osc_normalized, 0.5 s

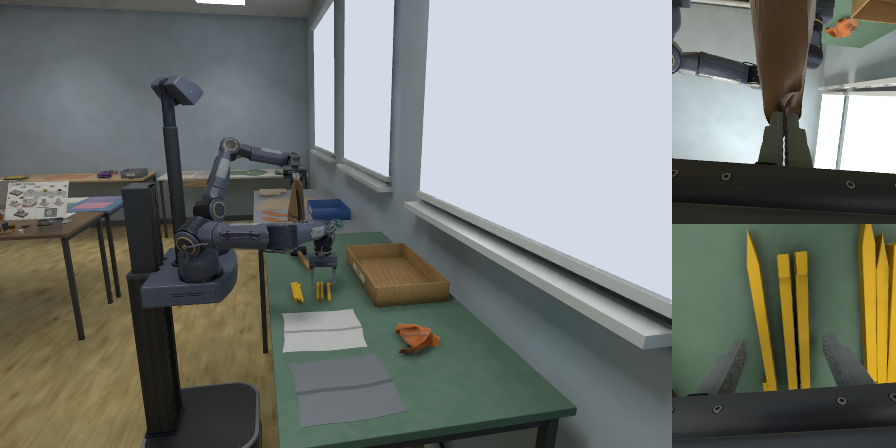R 524 -101 50, 0 0 -100, -99 13 0, 73. L 453 243 414, 2 -95 -32, 100 2 -1, 2. Base. Camera 312 -1622 688, 17 95 -25, 99 -17 0

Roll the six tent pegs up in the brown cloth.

[-0.001, 0.000, -0.074, 0.000, 0.000, 0.000, -0.33, 0.000, 0.000, 0.000, 0.000, 0.000, 0.000, 1.00, 0.000, 0.000, 0.000]
